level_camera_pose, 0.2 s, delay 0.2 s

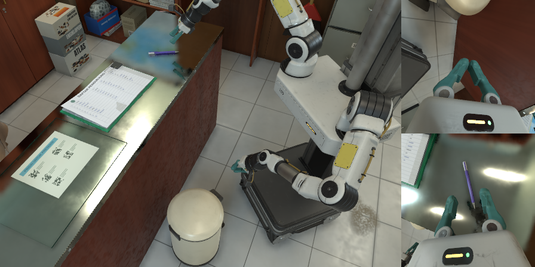R -113 807 1225, -65 76 -5, -9 0 100, 42. L 159 1127 741, -57 77 28, -69 -64 34, 0. Camera 1652, 1 77 64, 100 -1 0
R472702556435576495491500600042 L540782435443577528431436534000

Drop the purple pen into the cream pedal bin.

R469710556435576494491500600042
